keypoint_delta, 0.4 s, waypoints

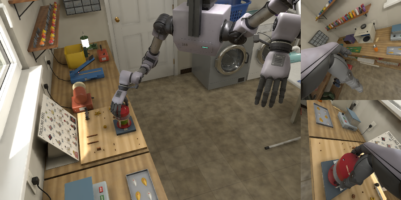R -247 971 1233, 0 100 1, -49 0 -87, 91, tips 15 -5 124, 25 99 125, 5 102 125, -15 98 122, -38 94 107. L 347 492 682, 0 100 0, 48 0 88, 96, tips 15 12 123, 26 -105 124, 5 -106 125, -16 -106 122, -40 -102 103. Base. Camera 1127, -4 59 81, 100 7 0

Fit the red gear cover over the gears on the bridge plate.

R499524500495500487509500513t501523502i499488502m500493500r500495501l500501500 L500500500 B500500500
